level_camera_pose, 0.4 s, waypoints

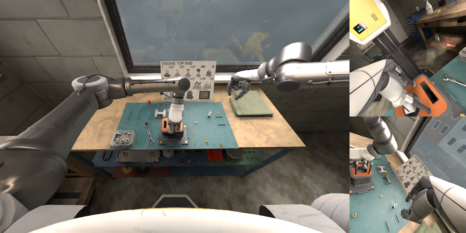R 286 370 442, 0 100 0, -58 0 82, 11, tips 15 31 134, 17 70 135, 7 47 80, -11 43 71. L -15 533 357, -4 100 -3, 9 4 100, 17, tips 16 -27 122, 17 -72 124, 7 -47 75, -11 -44 67. Base. Head 0 50. Camera 669, 0 77 64, 100 0 0
R571592361500600500442500582011t500500500i500500500m500500500r500500500 L496633339496600497509504600017t500500500i500500500m500500500r500500500 B500500500 E500500

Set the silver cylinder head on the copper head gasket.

Rm500500501 L496631339496600497509504600015t500498500m500500504r500501505
